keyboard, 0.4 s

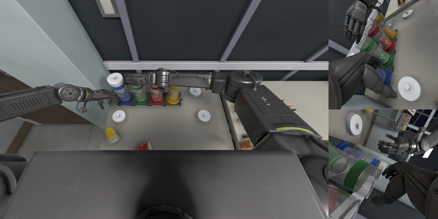R -162 457 430, -45 39 80, -87 1 -50, 61, tips 13 2 104, 18 76 105, 3 76 105, -11 76 102, -23 78 91. L -296 525 302, 0 100 0, -79 0 -62, 75, tips 13 5 104, 18 -83 105, 3 -83 105, -10 -83 102, -23 -82 89. Base. Head 0 63. Camera 648, 0 89 45, 100 0 0

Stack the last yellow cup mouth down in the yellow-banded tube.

R> d47 r28 s4 k10 e8 j1 z14 thumb 0 -6 0 index 0 7 0 middle 0 7 0 ring 0 7 0 little 0 5 -2 L> a9 r8 s17 k9 e1 l9 x14 thumb 0 -5 0 index 0 4 0 middle 0 3 0 ring 0 3 0 little 0 2 1
